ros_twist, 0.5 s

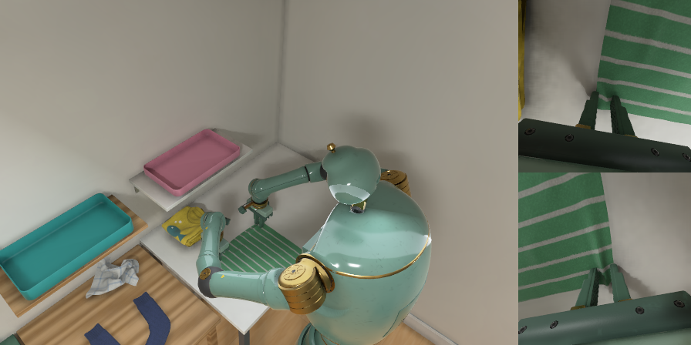R 522 -120 794, 0 0 -100, 100 -3 0, 19. L 532 125 794, 0 0 -100, -100 2 0, 20. Base. Camera -213 731 2106, 49 -56 -67, -75 -66 1

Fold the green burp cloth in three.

right_twist: {linear: {x: -0.009, y: 0.000, z: 0.000}, angular: {x: 0.00, y: 0.01, z: 0.00}}
right_gripper: {position: 0.012}
left_twist: {linear: {x: -0.009, y: -0.001, z: -0.001}, angular: {x: -0.01, y: 0.00, z: -0.01}}
left_gripper: {position: 0.012}
cmd_vel: {linear: {x: 0.000, y: 0.000}, angular: {z: 0.000}}
